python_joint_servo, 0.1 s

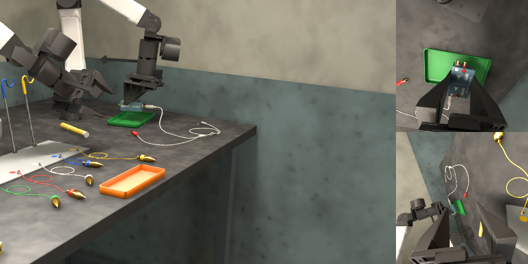R joints 53 2 130 -7 72 -108, 332 77 122, 23 81 -54, -5 -54 -84, 62. L joints -28 -6 125 66 92 -18, 205 400 62, -9 -1 -100, -18 98 0, 44. Camera 1088 -1066 413, -39 89 -25, 91 41 6
right.servo_j([0.919, 0.033, 2.261, -0.123, 1.259, -1.879])
right.gripper.move(0.062)
left.servo_j([-0.496, -0.099, 2.175, 1.151, 1.601, -0.317])
left.gripper.move(0.044)

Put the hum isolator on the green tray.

left.servo_j([-0.496, -0.099, 2.191, 1.133, 1.600, -0.314])
left.gripper.move(0.034)
